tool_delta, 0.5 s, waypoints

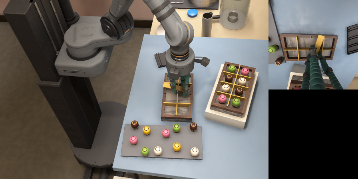R 57 1045 773, 1 100 0, -61 0 79, 34. Base. Camera 1947, -10 80 60, 99 12 0

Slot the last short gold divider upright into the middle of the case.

R500500490500500500495 B500500500
